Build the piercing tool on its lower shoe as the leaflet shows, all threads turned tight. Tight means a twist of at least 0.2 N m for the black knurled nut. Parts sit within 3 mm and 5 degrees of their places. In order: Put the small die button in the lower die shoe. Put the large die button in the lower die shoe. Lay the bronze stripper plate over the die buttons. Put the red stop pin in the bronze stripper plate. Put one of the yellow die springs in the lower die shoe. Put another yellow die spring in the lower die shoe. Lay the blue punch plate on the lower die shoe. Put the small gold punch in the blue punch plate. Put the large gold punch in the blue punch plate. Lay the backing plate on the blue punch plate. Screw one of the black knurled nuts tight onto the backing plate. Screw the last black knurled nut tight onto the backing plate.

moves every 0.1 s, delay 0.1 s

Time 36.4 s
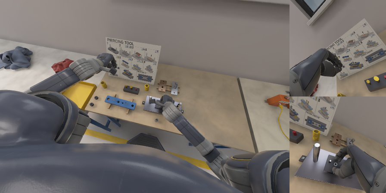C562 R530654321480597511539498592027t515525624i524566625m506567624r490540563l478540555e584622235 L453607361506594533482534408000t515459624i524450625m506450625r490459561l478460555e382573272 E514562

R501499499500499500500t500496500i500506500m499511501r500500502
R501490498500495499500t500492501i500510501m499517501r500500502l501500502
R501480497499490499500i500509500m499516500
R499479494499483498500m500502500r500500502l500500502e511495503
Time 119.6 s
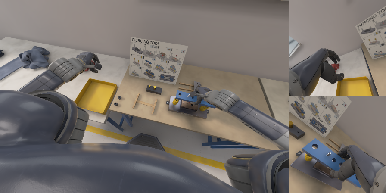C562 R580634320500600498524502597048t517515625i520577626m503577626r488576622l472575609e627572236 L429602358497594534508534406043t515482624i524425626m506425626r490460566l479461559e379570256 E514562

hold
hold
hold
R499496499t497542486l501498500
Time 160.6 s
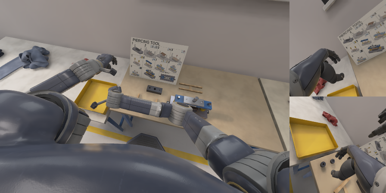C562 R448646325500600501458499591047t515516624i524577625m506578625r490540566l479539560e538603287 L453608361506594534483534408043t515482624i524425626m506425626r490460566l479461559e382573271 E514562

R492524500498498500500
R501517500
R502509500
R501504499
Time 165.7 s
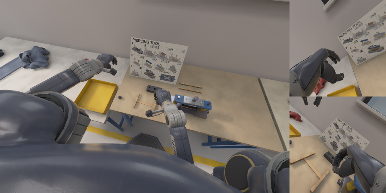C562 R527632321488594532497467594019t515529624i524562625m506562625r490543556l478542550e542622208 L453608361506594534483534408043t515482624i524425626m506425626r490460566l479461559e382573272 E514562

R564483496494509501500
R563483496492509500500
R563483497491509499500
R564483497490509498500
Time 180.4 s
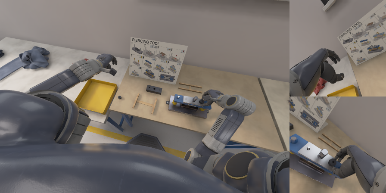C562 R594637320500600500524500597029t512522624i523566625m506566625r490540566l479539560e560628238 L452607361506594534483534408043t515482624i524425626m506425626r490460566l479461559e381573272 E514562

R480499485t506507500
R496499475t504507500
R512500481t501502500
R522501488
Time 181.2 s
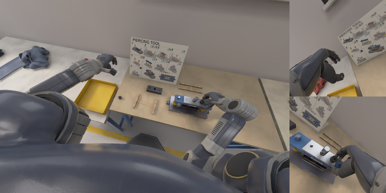C562 R597636315500600500524500597027t515526625i524570626m506566625r490540566l479539560e559628236 L452608361506594534483534408043t515482624i524425626m506425626r490460566l479461559e381573271 E514562

R498499511i500498500m500502501
R499499503i500501500
hold
hold
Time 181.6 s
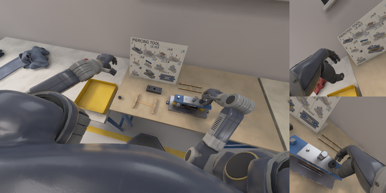C562 R596636319500600500524500597028t514524625i523567625m506567626r490540566l479539560e560628238 L452608361506594534483534408043t515482624i524425626m506425626r490460566l479461559e382573271 E514562

hold
Rt502502500
R500500500
Rt502502499
hold
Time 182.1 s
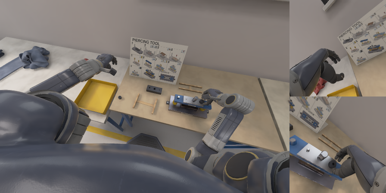C562 R596636319500600500524500597028t514524624i523568625m506567626r490540566l479539560e560628238 L452608361506594534483534408043t515482624i524425626m506425626r490460566l479461559e381573271 E514562

Rt502503499
hold
R497499501
R485499507t502504500
R474499511
R475499496t507507500
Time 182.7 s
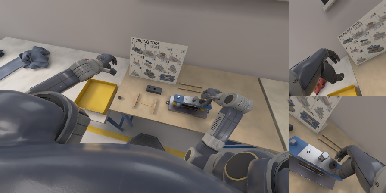C562 R592636321500600500524500597034t509519625i523568625m506567626r490540566l479539560e559628238 L452607361506594534483534408043t515482624i524425626m506425626r490460566l479461559e381573272 E514562

R487500479t509513499
R504500477t502504499
R516500485t499499500
R526501489t498497500m499494498
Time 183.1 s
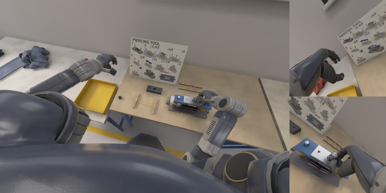C562 R589636315500600501523499597028t517529624i523568625m507575627r490540566l479539560e556628233 L453608361506594534483534408043t515482624i524425626m506425626r490460566l479461559e382573271 E514562

R528501493m499490497
R517501505t499498500i499494499m499491497
R501500518i499491499m500498500
R483499523i500497500m500501501
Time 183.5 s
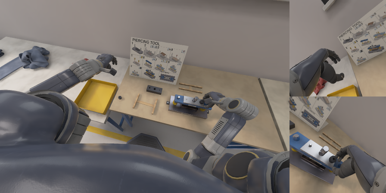C562 R596637316500600500524500597026t516526624i524568625m506566624r490540566l479539560e559628237 L452607361506594534483534408043t515482624i524425626m506425626r490460566l479461559e381573271 E514562

R473499517
R475499496i500501500
R485499478501498500500t509510500m500501500
R504500477500492500500t503505500
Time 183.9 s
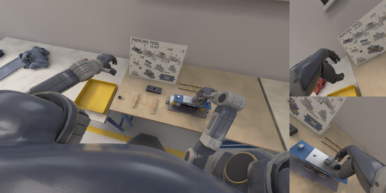C562 R588636319500600500523500597029t514524624i524567625m506567625r490540566l479539560e556628234 L452608361506594534483534408043t515482624i524425626m506425626r490460566l479461559e381573271 E514562

R516500487500485500500t500501500
R517501499500482500500m499494498
R512501507500482500500m499491498e522499514
R506501506500488501500m499491498
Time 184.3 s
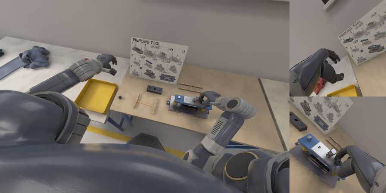C562 R592636316500600501502499600029t515526624i524568625m506571626r490540566l479539560e561628237 L452608361506594534483534408043t515482624i524425626m506425626r490460566l479461559e382573271 E514562

Rm500497499
Rm500501500
hold
hold
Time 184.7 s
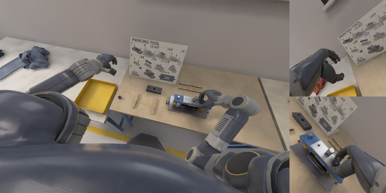C562 R593637317499600500494499600027t515526624i524568625m506567625r490540566l479539560e562627238 L452607361506594534483534408043t515482624i524425626m506425626r490460566l479461559e381573271 E514562

hold
R501499499500502500500t500505500i500495500m500496500
R500498499500504500500
R499499499500505500500t500505500i500495500m500496500
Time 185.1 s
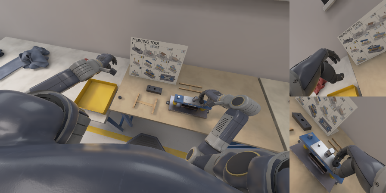C562 R593636317499600500496500600023t515528624i524566626m506565625r490540566l479539560e562628238 L452607361506594534483534408043t515482624i524425626m506425626r490460566l479461559e381573271 E514562

R499500499500506500500t500499500i500500499m500496500
R500500499500510500500t501513496i499493498m500495498r500500498l500500499
R500500499500517500500t503526490i498487496m500489495r500500497l500500497
R500499498500530500500t505536484i497482494m499484492l501500497
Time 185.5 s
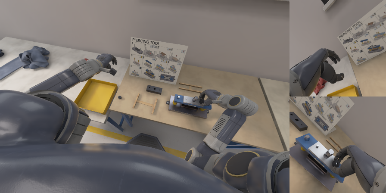C562 R592636317499600500510500600019t514529624i524563625m506563625r490540565l479539559e559628236 L452607361506594534483534408043t515482624i524425626m506425626r490460566l479461559e381573271 E514562

R500499499500541500500t507535484r500500497
R501499499500545500500i497483494m499483492r500500497l501501497
R501499499500545500500t511534485
R501499499500537500500i496483493r500500497l500500498
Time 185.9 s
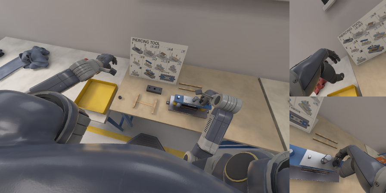C562 R592636317499600500563500577015t508532623i525562625m506563625r490540562l479540555e558628235 L452607361506594534483534408043t515482624i524425626m506425626r490460566l479461559e382573271 E514562

R502499499500526500500t515533485m499482491r500500497l500500498
R502499498499514500500
Rt517534484i497485494r500501498l500501498
R502499497500501500500
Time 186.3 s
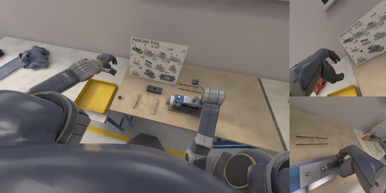C562 R592636317500600500584500554015t507532623i524560625m505564625r490540559l479540553e560628237 L452608361506594534483534408043t515482624i524425626m506425626r490460566l479461559e382573271 E514562

hold
Rt518534484r499501499l500501499
hold
Rt514527490i497488496m500486494r500501499
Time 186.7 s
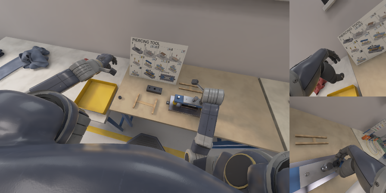C562 R592636318500600501584500554015t510532623i525560625m505564625r490541557l478541552e560628237 L452607361506594534483534408043t515482624i524425626m506425626r490460566l479461559e381573271 E514562

Rt504510498i499496499m500495499r501500500
R502498498t498500500i500501500m500501500l500499501
Rt498498500i500502500m500502500r500499501
Rt499498499i500503499m500503499
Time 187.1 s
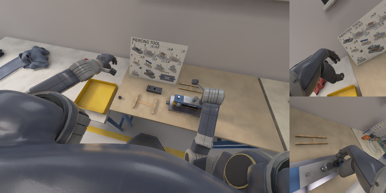C562 R592636317500600501584500553019t509530624i525562625m505565626r491541557l478541552e560628238 L452608361506594534483534408043t515482624i524425626m506425626r490460566l479461559e382573271 E514562

Rt500497499i500504499m500504499
Rt500497499i500503500m500502500
Rt500498500m500499500
Rt503498501i499501501m500499501r500500503l501499502
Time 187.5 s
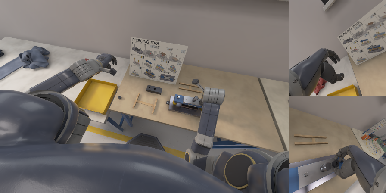C562 R592636317500600501585500553026t508527623i525566625m505569625r490540558l478541552e560628238 L452607361506594534483534408043t515482624i524425626m506425626r490460566l479461559e381573271 E514562

Rt505499501r500500504l501498503
Rt505500501i499501500m501500500r500499504l501499505 Le505517497
Rm501500500r500499503 Le511534493
R501500498t502500501r500500502l500500503 Le515541492
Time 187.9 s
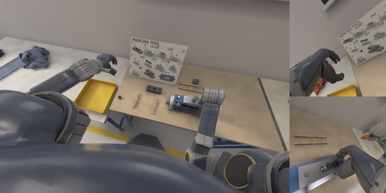C562 R592636317500600500585500553027t513526624i524567625m506567625r490540562l479539556e560628238 L452608361506594534483534408043t515482624i524425626m506425626r490460566l479461559e384580270 E514562

Rt501500500r500500502 Le518540494
Rt501500500r500500502l500500502 Le521539495
Le525538495
Rr500501502 Le527537496
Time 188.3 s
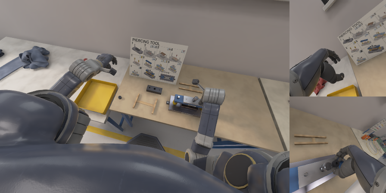C562 R593636317500600500585500553027t515526624i524568625m506568625r491540565l479539559e560628238 L452608361506594534483534408043t515482624i524425626m506425626r490460566l479461559e393597267 E514562

Le529535498
Le531532499
R500499499 Le533529500
Le534526501
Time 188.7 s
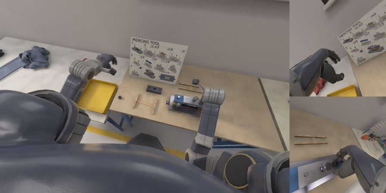C562 R592636317500600501585500553027t515526624i524568625m506568626r491540566l479539560e560628238 L452608361506594534483534408043t515482624i524425626m506425626r490460566l479461559e406611266 E514562

Le534524502
Le534520503
Le533517503
Le531514503
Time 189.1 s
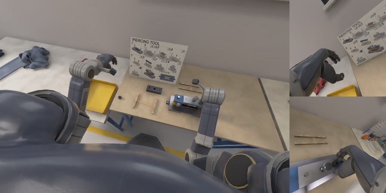C562 R592636317500600500585500553027t515526624i524568625m506568626r491540566l479539560e560628238 L452607361506594534483534408043t515482624i524425626m506425626r490460566l479461559e421620267 E514562

Le528511504
L500499499e525509504
R500495499500499500500 L500503497499503500500t500502500i500498500m500498500e523507500
R501482500501496498500 L499515491497508501500e520506490
